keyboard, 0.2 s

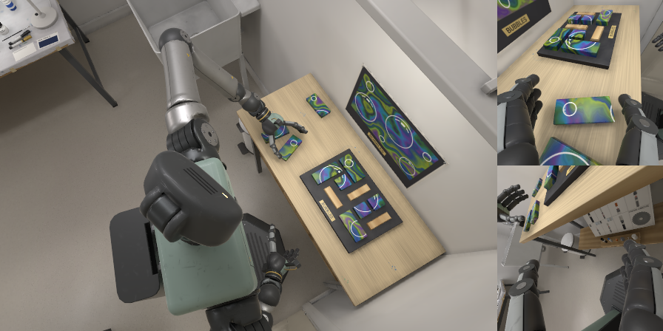R 24 1223 121, 23 53 82, 50 65 -57, 126, tips 0 -75 145, 23 74 147, 0 74 147, -23 74 147. L 70 1157 505, 66 55 -52, -69 15 -71, 122, tips 0 71 144, 23 -69 147, 0 -69 146, -23 -69 146. Base. Camera 1221, -8 94 33, 100 9 0

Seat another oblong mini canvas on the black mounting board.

L> a2 f1 w1 x1
